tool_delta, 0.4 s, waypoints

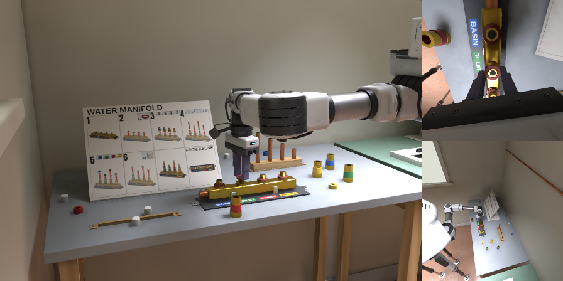R 83 396 1167, 0 100 0, -50 -1 86, 31. Base. Camera 1292, 0 24 97, 100 2 0

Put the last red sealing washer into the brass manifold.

R500500515500500500469 B500500500
